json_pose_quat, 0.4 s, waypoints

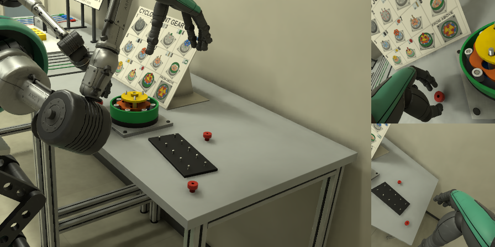R 342 -415 1213, 0 0 -100, 100 0 0, 96, tips 15 -12 123, 21 106 124, 4 106 125, -13 107 122, -28 104 102. L 445 133 892, 0 0 -100, -93 -36 0, 36, tips 15 -21 124, 24 -73 125, 6 -72 125, -10 -40 66, -21 -39 60. Base. Camera -217 -1182 1469, 56 71 -41, 80 -59 7
{"right": {"position": [0.342, -0.415, 1.213], "rotation": [0.000, -0.707, -0.707, 0.000], "gripper": 0.096, "thumb": [0.015, -0.012, 0.123], "index": [0.021, 0.106, 0.124], "middle": [0.004, 0.106, 0.125], "ring": [-0.013, 0.107, 0.122], "little": [-0.028, 0.104, 0.102]}, "left": {"position": [0.445, 0.133, 0.892], "rotation": [0.000, 0.824, -0.567, -0.002], "gripper": 0.036, "thumb": [0.015, -0.021, 0.124], "index": [0.024, -0.073, 0.125], "middle": [0.006, -0.072, 0.125], "ring": [-0.010, -0.040, 0.066], "little": [-0.021, -0.039, 0.060]}, "base": [0.000, 0.000, 0.000]}

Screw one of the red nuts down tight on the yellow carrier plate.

{"right": {"position": [0.343, -0.415, 1.213]}, "left": {"position": [0.446, 0.133, 0.876], "rotation": [0.000, 0.824, -0.567, -0.001], "index": [0.024, -0.072, 0.125]}}
